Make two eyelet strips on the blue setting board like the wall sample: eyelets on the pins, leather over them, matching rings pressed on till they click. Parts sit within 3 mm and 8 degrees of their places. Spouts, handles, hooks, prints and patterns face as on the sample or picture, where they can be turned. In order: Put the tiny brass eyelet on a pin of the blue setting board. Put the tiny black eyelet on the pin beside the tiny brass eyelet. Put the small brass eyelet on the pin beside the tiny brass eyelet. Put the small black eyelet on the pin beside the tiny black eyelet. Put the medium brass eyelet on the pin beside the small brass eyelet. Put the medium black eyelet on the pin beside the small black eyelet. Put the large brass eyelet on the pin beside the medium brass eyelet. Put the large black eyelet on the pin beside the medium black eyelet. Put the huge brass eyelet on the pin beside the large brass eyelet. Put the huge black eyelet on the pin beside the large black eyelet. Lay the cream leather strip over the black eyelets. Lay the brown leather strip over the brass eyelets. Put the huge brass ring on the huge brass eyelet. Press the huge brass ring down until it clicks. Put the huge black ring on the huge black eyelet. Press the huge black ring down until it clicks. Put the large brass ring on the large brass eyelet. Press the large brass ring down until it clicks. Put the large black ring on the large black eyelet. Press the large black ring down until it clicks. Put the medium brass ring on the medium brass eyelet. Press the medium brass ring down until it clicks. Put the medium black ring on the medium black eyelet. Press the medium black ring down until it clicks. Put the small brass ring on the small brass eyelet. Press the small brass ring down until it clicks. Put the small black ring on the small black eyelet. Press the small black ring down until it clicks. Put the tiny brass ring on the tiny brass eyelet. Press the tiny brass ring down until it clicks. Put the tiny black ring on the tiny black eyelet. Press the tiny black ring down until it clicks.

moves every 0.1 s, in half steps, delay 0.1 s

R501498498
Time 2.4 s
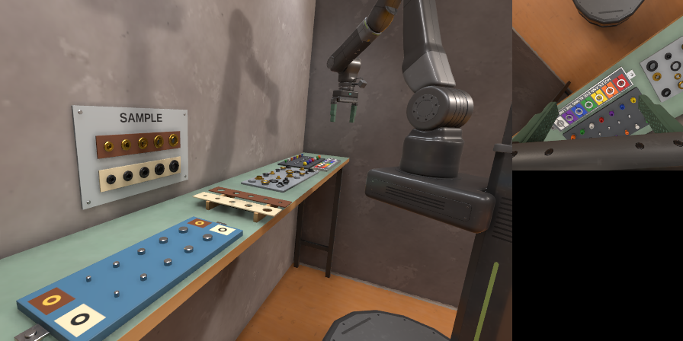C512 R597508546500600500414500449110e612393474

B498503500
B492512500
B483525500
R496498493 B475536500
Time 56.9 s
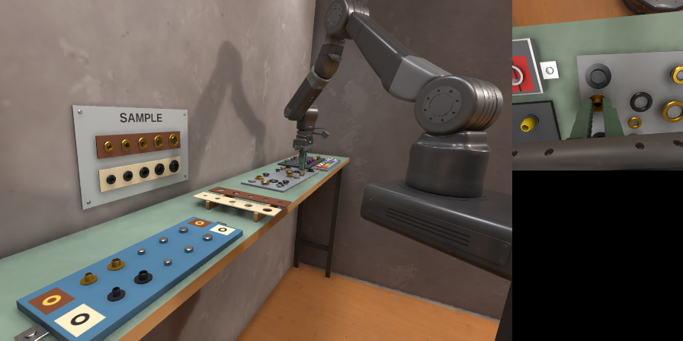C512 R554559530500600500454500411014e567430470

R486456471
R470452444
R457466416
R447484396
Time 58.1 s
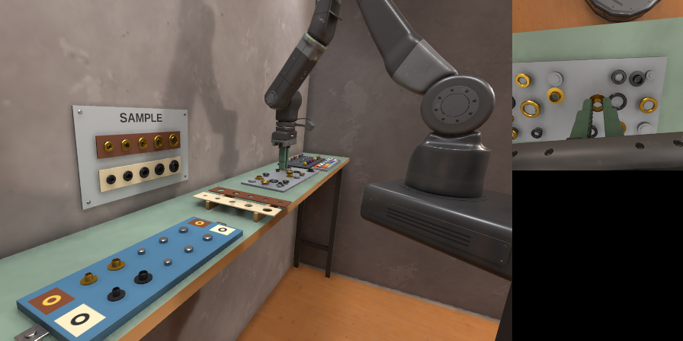C512 R527549477500600501454501411014e552411436

R443498389
R443498389
R443500389
R443500387
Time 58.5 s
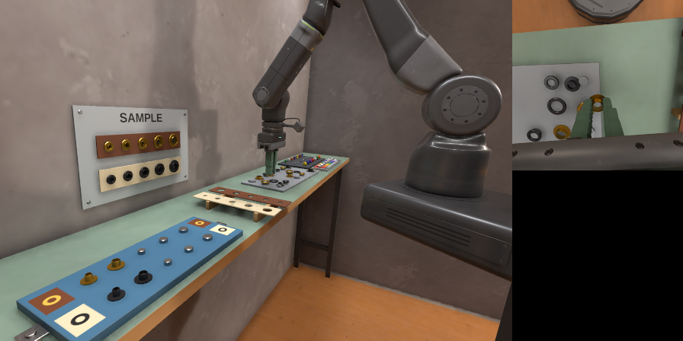C512 R514549453500600501454501411014e546409421

R443498387
R441498389
R441500389
R443500389
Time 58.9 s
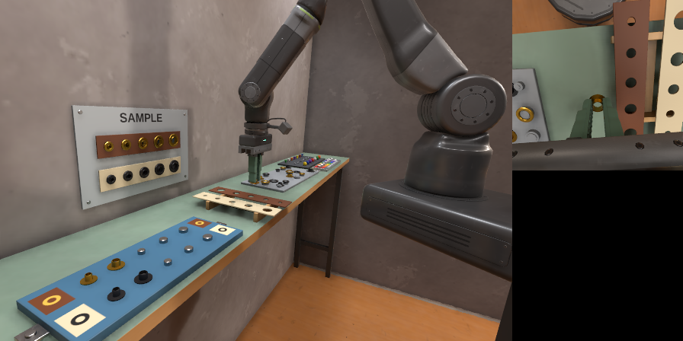C512 R502549429500600501454501411014e540410405

R443498389
R443498389
R441498389
R441500389
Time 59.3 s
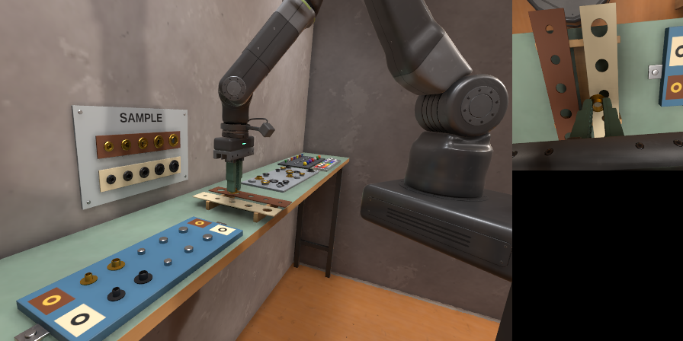C512 R489549405500600501454501411014e536412390

R444500391
R444500391
R443498389
R443498389
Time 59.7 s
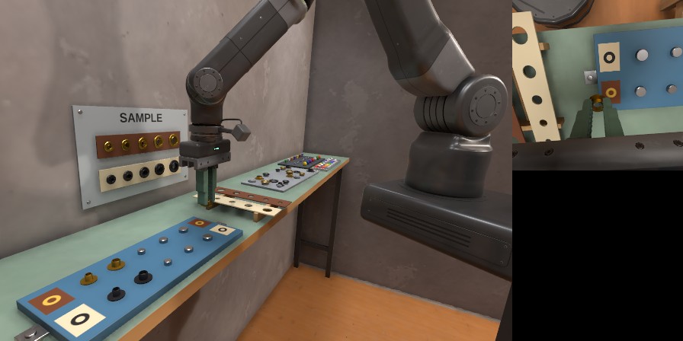C512 R476549381500600501454501411014e533417377

R444498391
R445502397
R453508409
R464516429
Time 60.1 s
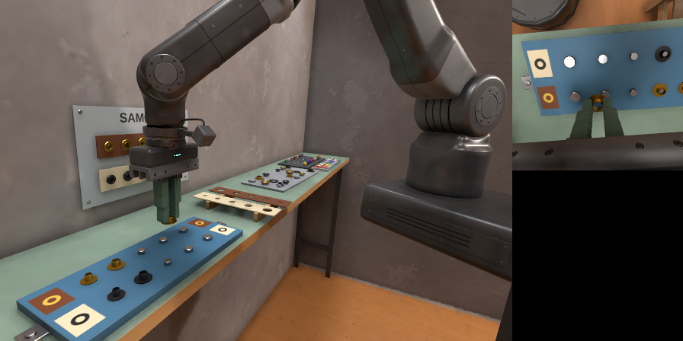C512 R464550358500600501454501411014e529425364

R478522458
R491522484
R499514496
R500504500
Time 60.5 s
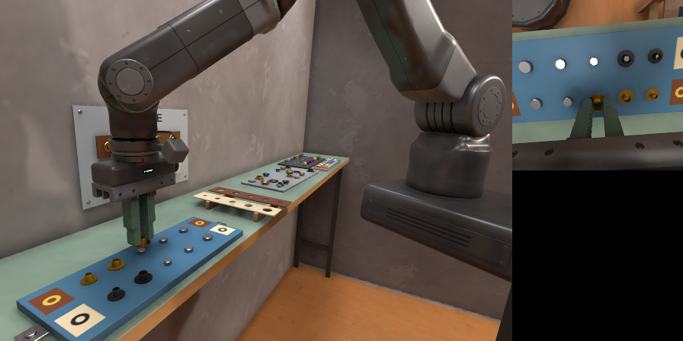C512 R459554347500600501454501411014e526432358

hold
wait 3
R503498503
R503498505
hold
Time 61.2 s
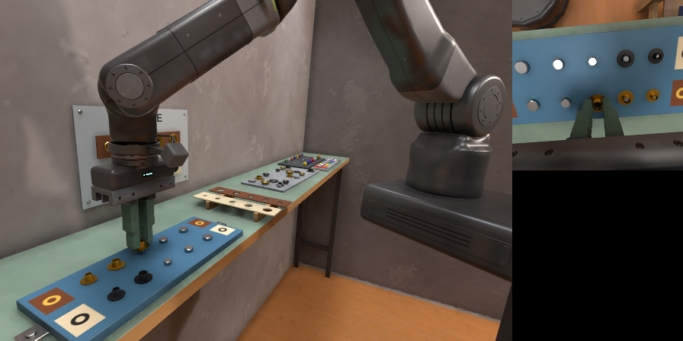C512 R459555347500600500454500411014e526432358

hold
hold
R501506502
R501512502
R501514502
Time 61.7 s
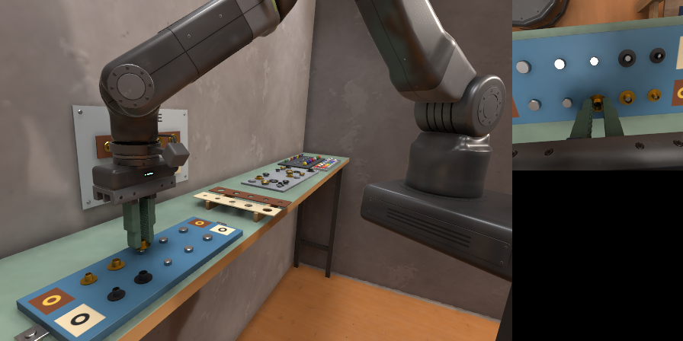C512 R459555348500600500454500411014e525432358

R500512500
R502510499
R502504499
R502502501
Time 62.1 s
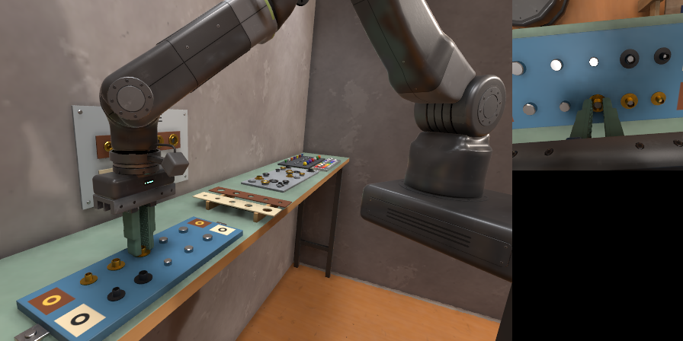C512 R459558348500600500454500411014e524434358

hold
hold
R502502501500500500513
hold
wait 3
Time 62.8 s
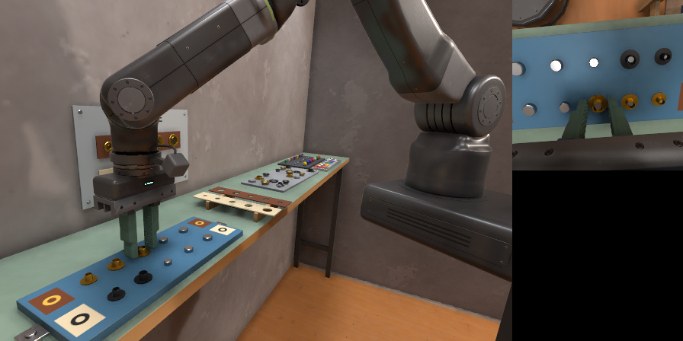C512 R459558348500600500454500411027e524434358

hold
R501490502
R501476502
R512462520500504500500
R529456548500512500500
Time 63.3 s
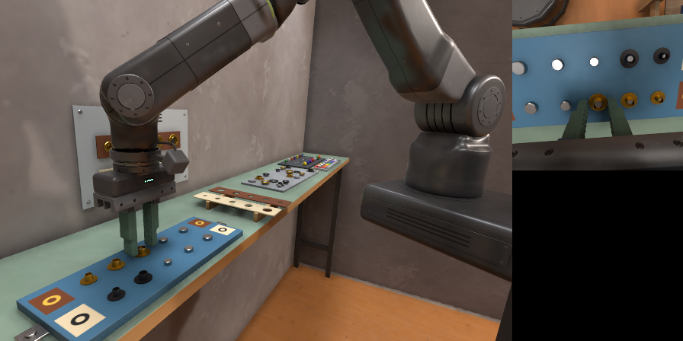C512 R459556348500600500454500411027e525433358

R547464581500520500500
R559482602500528500500
R566494613500534500500
R568498614500536500500
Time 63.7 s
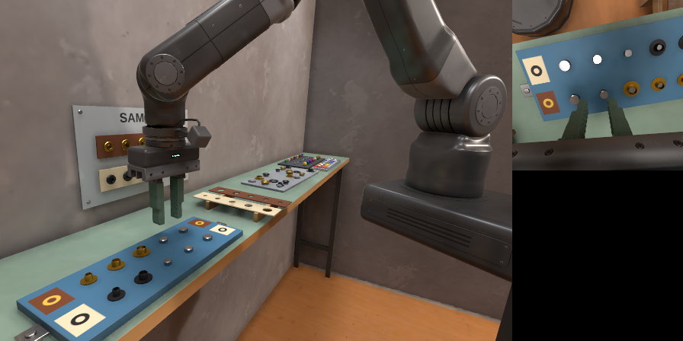C512 R467550363500600500442500419027e530423367

R569498616500536500500
R569500616500536500500
R568500614500536500500
R568498614501538498500
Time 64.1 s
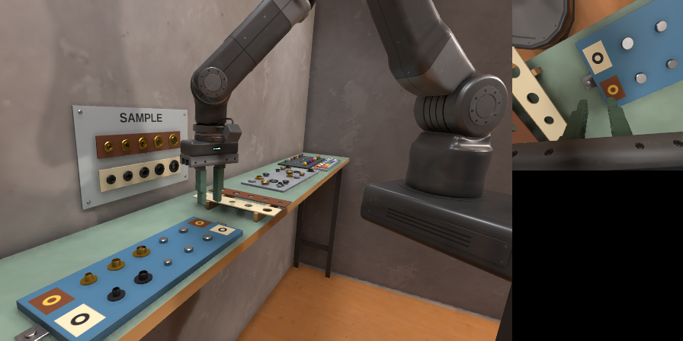C512 R481549388499600500422499437027e534415381

R566498615501538498500
R566498615502536499500
R569498616502536499500
R568498614500536500500
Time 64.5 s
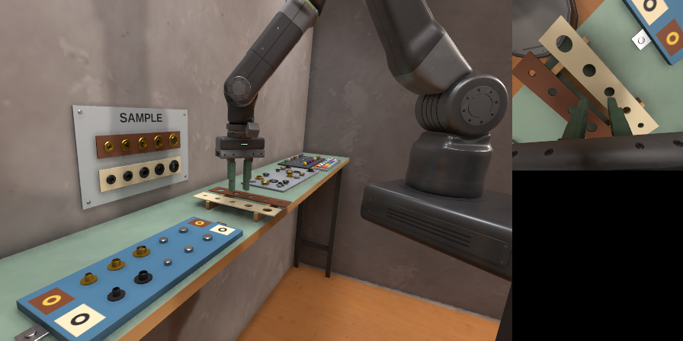C512 R496549412500600500408500461027e538410395

R568500614500536500500
R566498615502536499500
R566498615502536499500
R566500613502534499500
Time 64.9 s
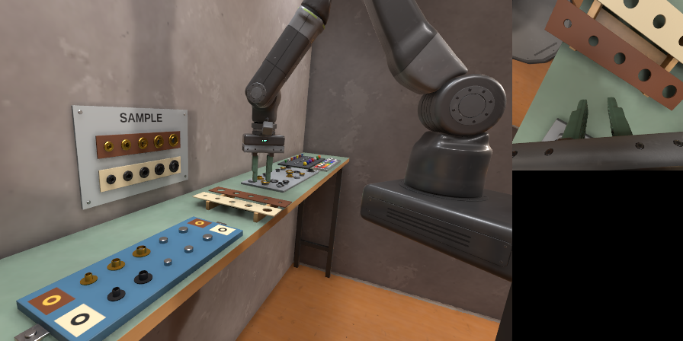C512 R510549437500600499401500487027e543408411

R561504604502530499500
R553510589502524499500
R538518562502516499500
R519526532
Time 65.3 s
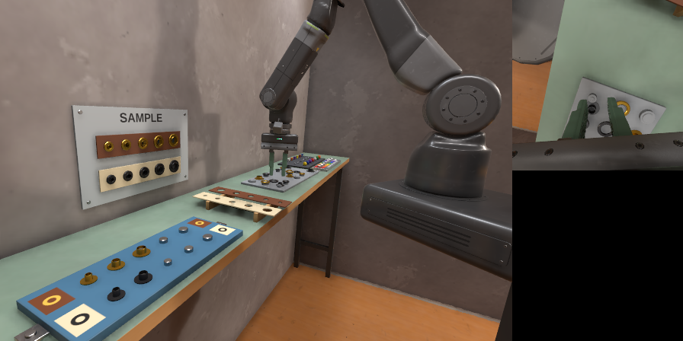C512 R523550459500600500400500510027e548409426

R507522511500502500500
R502510501
hold
hold
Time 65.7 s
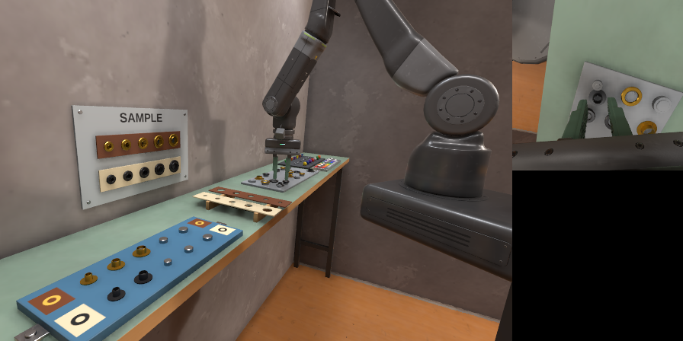C512 R525555464500600500401500513027e547412431

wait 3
R501498498
hold
R501498498
hold
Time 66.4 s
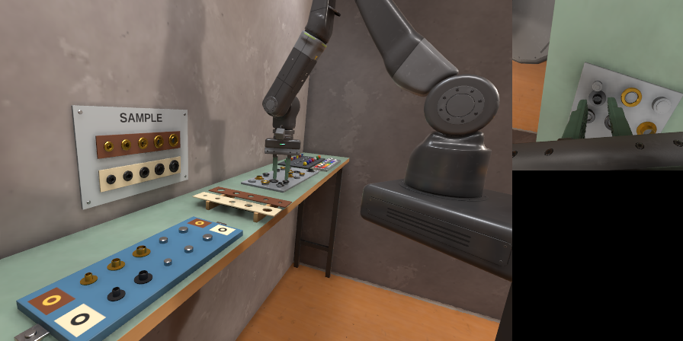C512 R525555463500600500401500513027e547412431

hold
R502506499
R504514499
R504516499
R502514499
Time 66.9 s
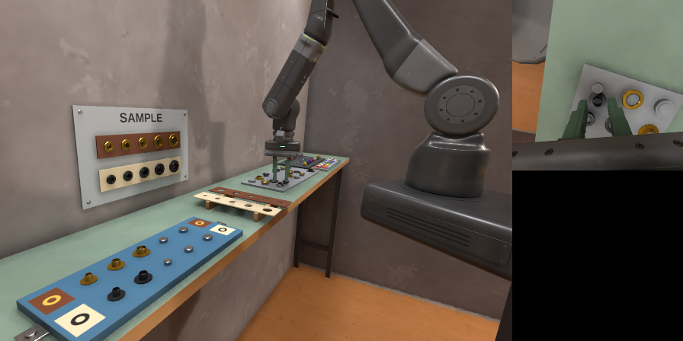C512 R525557463500600500401500513027e546413431

R502510499
R502506499
R502502499
R502500499
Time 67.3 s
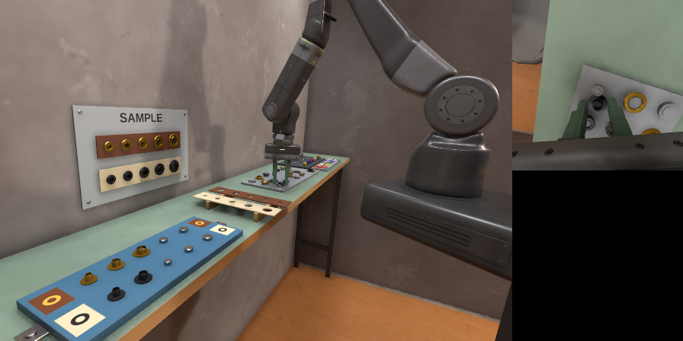C512 R525559463500600500401500513027e544415432

hold
hold
R502498499500500500473
hold
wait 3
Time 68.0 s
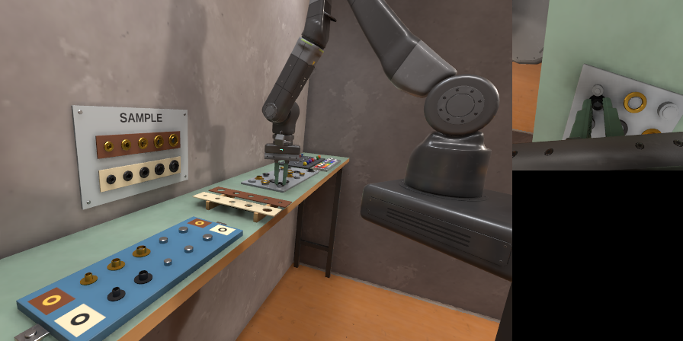C512 R525559463500600500401500513014e544415432

hold
R501492498
R501478498
R498464484500496500500
R488454462500490500500
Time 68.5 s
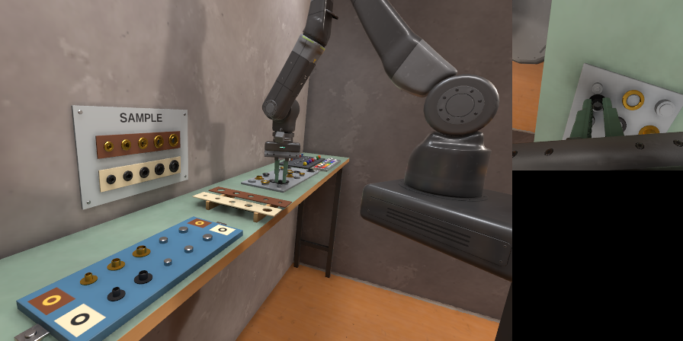C512 R525556463500600500401500513014e545414431

R472458433500482500500
R460474407500476500500
R454490392500472500500
R453498386500468500500
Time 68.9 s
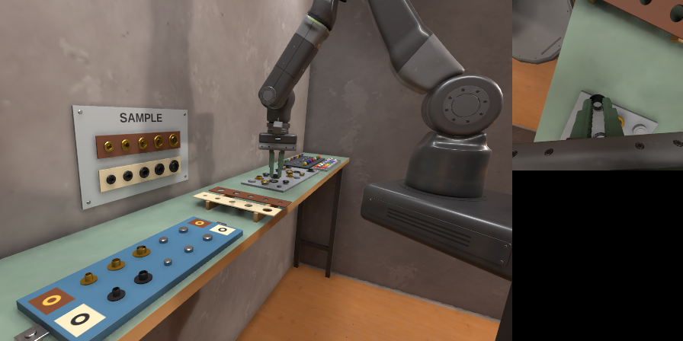C512 R518549447501600500400501498014e547408420

R453500386498466501500
R453500386499466502500
R453500386499466502500
R453500386498466501500
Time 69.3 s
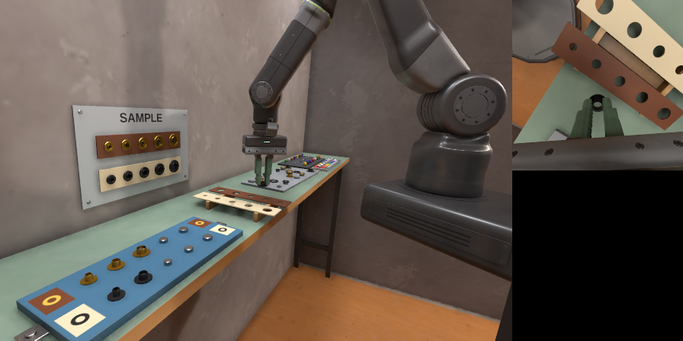C512 R508549423500600501403500474014e543407403

R451500389498466501500
R451498389500466500500
R451498387500466500500
R451500387498466501500
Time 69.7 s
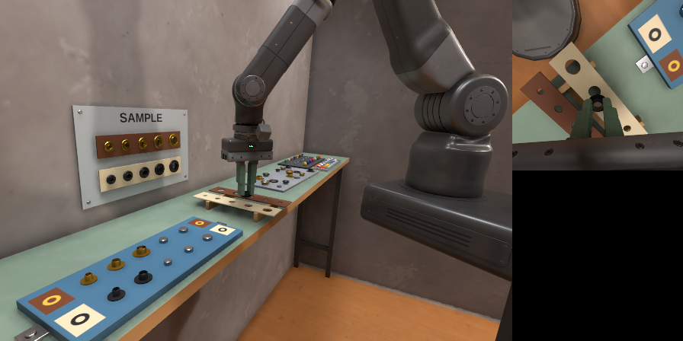C512 R497549399500600501413501450014e540409388

R451500389498466501500
R451500389498466501500
R453498388498466501500
R453498388498466501500
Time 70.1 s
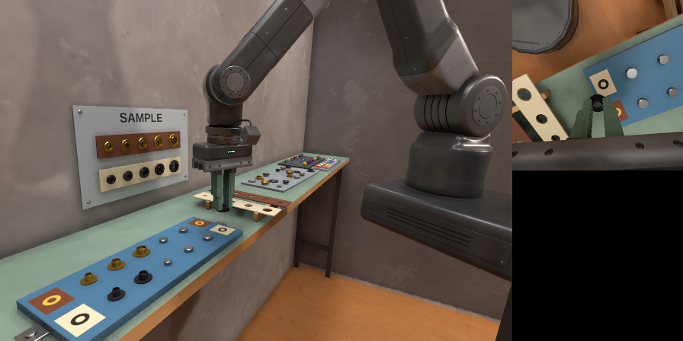C512 R486550374500600501429501430014e538413374

R453500388500468500500
R452502391500470500500
R458506404498474501500
R466510420498480501500
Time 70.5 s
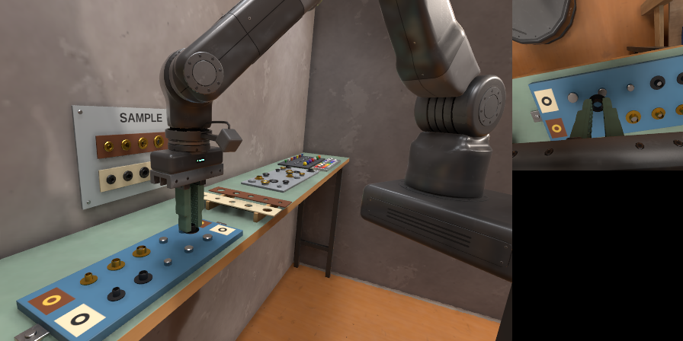C512 R476550350500600501447501415014e536419361

R477518446498486501500
R489524474
R498520494
R500508500
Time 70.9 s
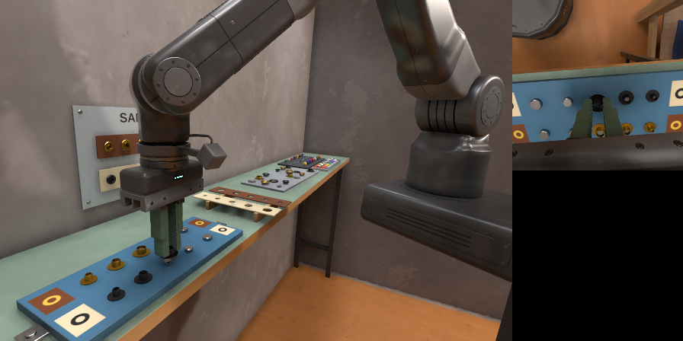C512 R472554340500600500454501411014e533426354

hold
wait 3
R501498504
hold
R501498504
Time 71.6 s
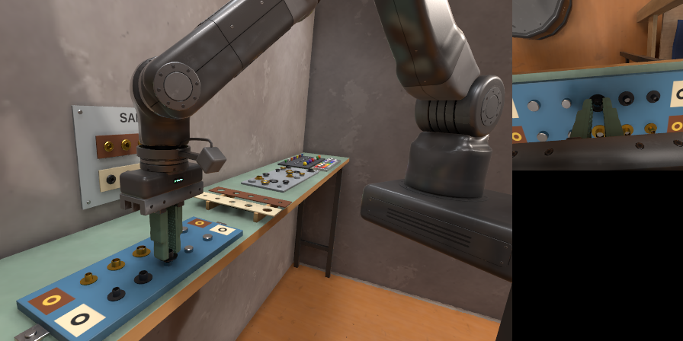C512 R472555340500600500454500411014e532427354

hold
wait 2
R501504502
R499510502
R499514502
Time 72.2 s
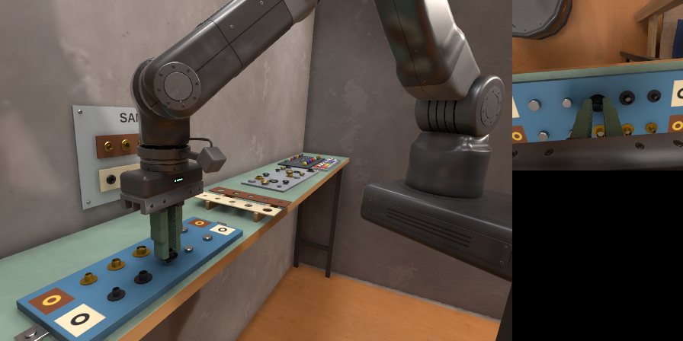C512 R472555341500600500454500411014e532427354

R501514502
R502510501
hold
hold
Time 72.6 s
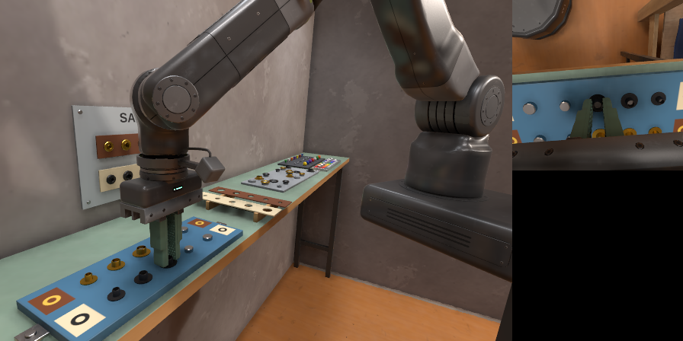C512 R471558341500600500454500411014e530429353

R500502500500500500516
hold
hold
hold
R502496501
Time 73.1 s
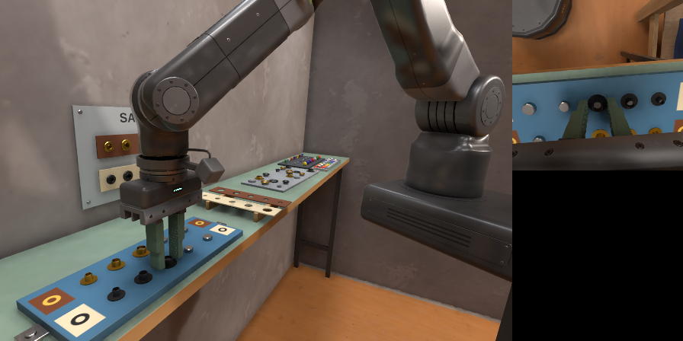C512 R471558341500600500454500411030e530429353

R503482503
R504468507
R515460533
R527460563
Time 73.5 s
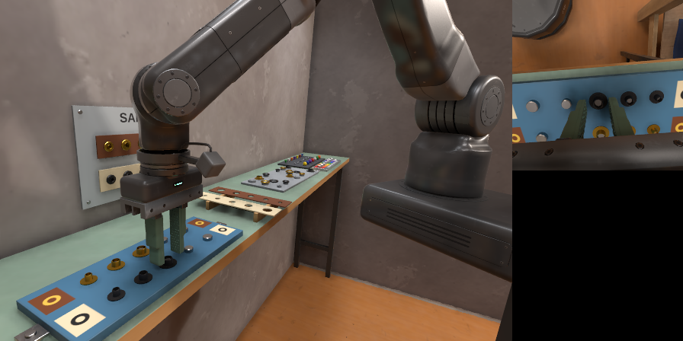C512 R471555341500600500454500411030e532427354

R540472593
R546488610
R551496619
R551498619
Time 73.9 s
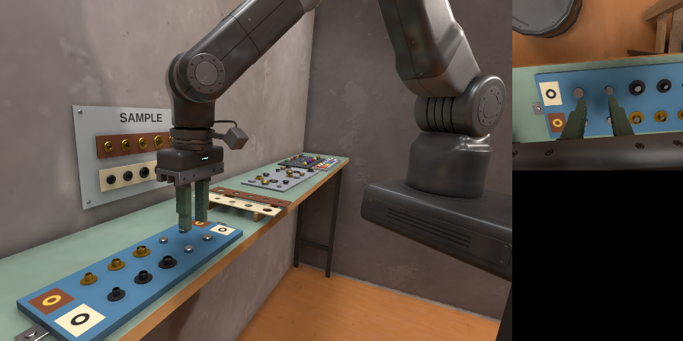C512 R479550359500600500454500411030e536418364

R551498619
R551500619
R553500618
R552498616
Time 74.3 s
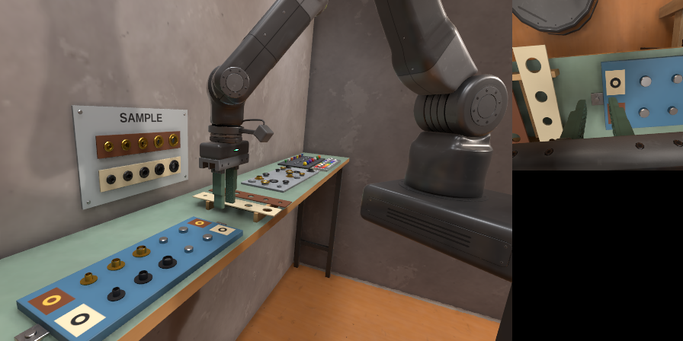C512 R489549384500600500454500411030e538412378

R550498617
R551498619
R553500618
R552498616
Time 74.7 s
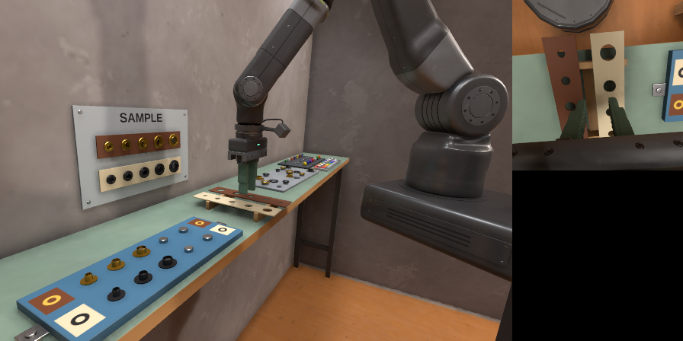C512 R500549410500600500454500411030e540409394

R550498617
R551498619
R551500619
R551500619
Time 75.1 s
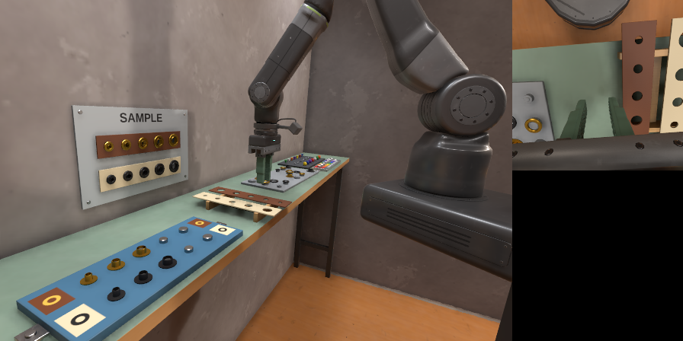C512 R511549435500600500454500411030e544408410

R550500617
R550498617
R551498619
R551498619
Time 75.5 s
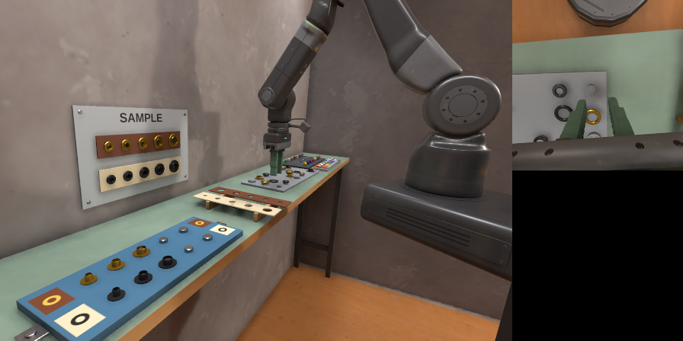C512 R522549460500600500454500411030e549409426

R550500617
R549502611
R542506596
R533514578
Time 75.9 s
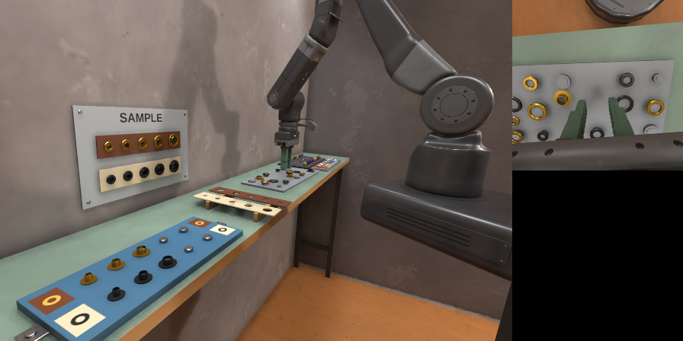C512 R532550485500600500454500411030e555412442

R519522547
R509524518
R503514503
hold
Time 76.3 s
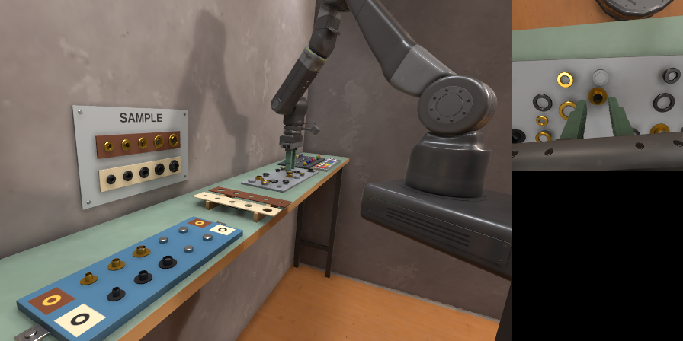C512 R537554497500600500454500411030e556417450

hold
R499498498
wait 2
R501498498
R501498496
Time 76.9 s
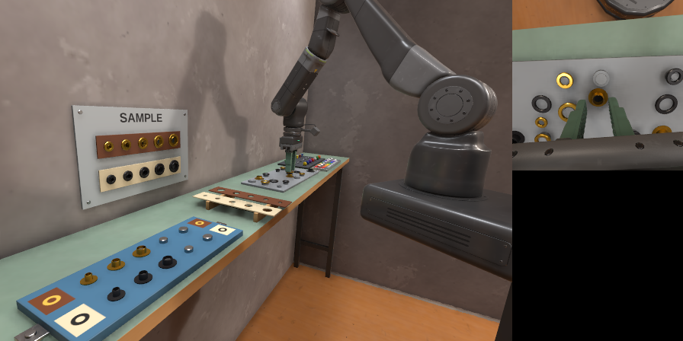C512 R537554496500600500454500411030e556418450

hold
hold
hold
R502506499
R502514501
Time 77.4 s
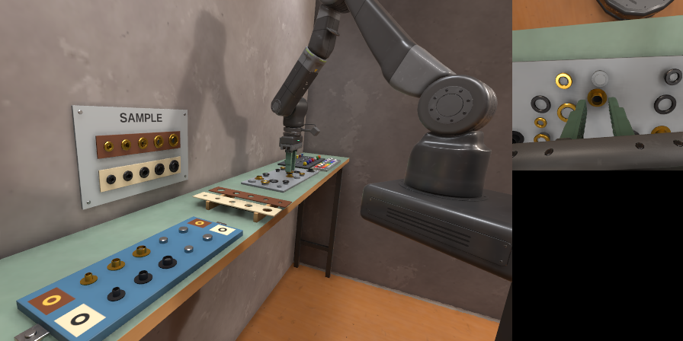C512 R537555496500600500454500411030e556418450

R502518501
R502516499
R501512498
R501508498
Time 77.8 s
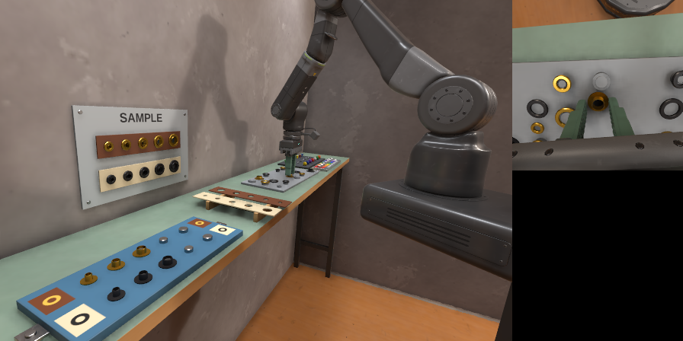C512 R537558496500600500454500411030e555420452

hold
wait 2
R502498499500500500470
hold
hold
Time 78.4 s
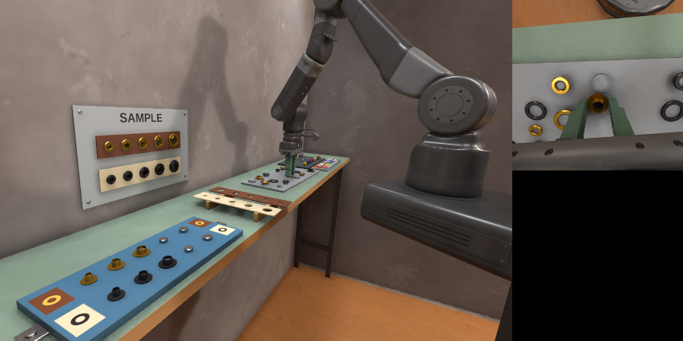C512 R537559496501600500454500411030e554421452

hold
hold
hold
R499490498
R499476498
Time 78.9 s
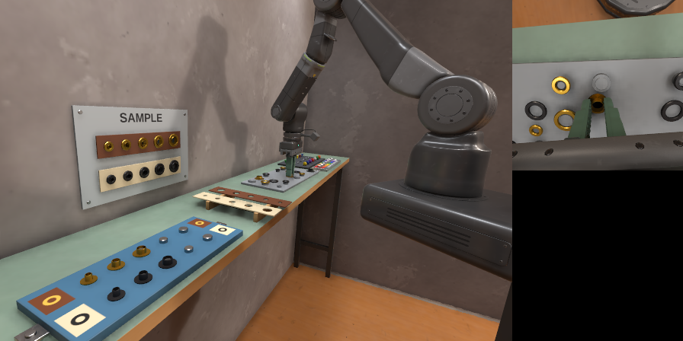C512 R537559496501600500454500411017e554421452

R493462483
R480452456
R464458427
R451478401
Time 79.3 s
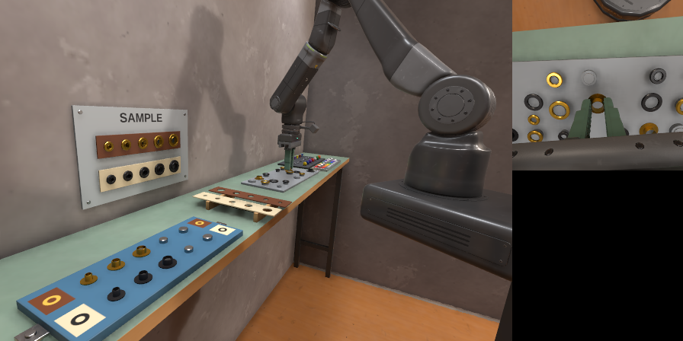C512 R534551490500600500454501411017e556415447

R443494387
R440498384
R442498385
R442498385
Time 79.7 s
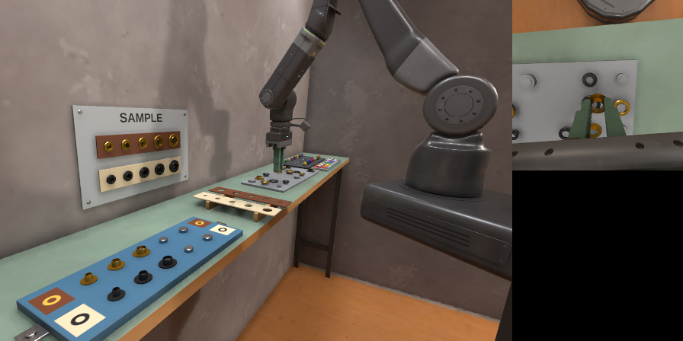C512 R521549467501600501454501411017e550411432

R442500385
R442500383
R440500384
R440498386
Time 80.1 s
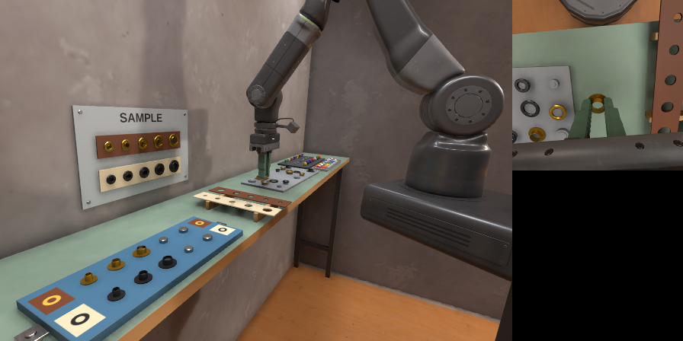C512 R509549442501600501454501411017e543409416

R440498386
R442500385
R442500385
R440500386
